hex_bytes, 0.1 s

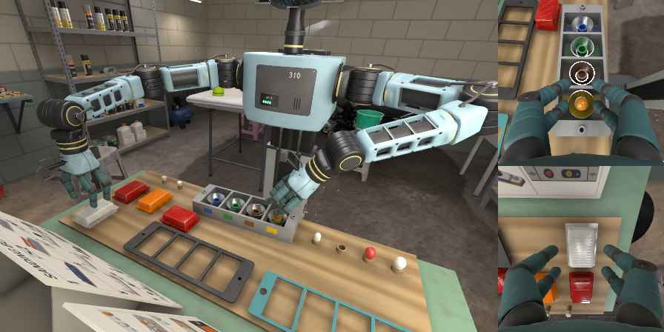R -416 381 523, 0 100 0, -91 0 42, 63, tips 19 -40 131, 19 40 131, -19 40 131, -19 -40 131. L 87 371 510, -57 79 23, 38 0 93, 29, tips 19 23 131, 19 -22 131, -19 -26 132, -19 26 132. Base. Camera 464, 2 47 89, 100 -4 0

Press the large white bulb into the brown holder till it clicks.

7F98037FC8008008006E88008008008008008008008008008008008007517DB7418477FA7ABB4E8008008008008008008008177FB8007E47FC800800800
